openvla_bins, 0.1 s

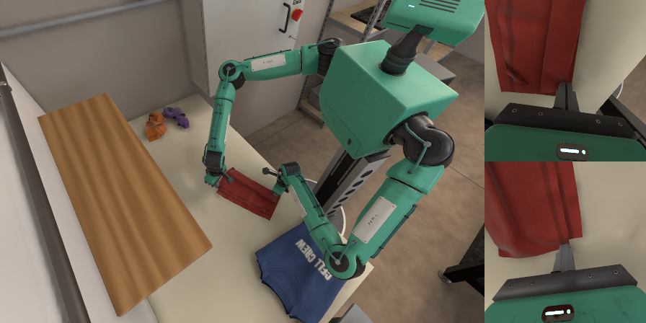R -126 113 1121, -4 58 81, -52 68 -52, 0. L 165 153 1102, -14 54 83, 52 -67 53, 2. Base. Camera 1776, 5 -58 -81

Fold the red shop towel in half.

127 130 127 127 128 128 16 128 128 128 128 128 128 0 128 128 128
